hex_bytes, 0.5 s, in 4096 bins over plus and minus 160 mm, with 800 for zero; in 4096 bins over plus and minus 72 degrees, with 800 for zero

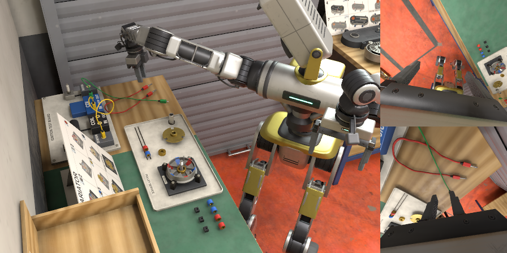R -200 965 1425, 15 99 -5, 28 1 96, 30. L 364 709 704, 0 100 0, -89 0 46, 110. Base. Camera 1096, 0 66 75, 100 0 0

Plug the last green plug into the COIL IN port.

716873AC78225ED858BAA800800800800800800000800800800
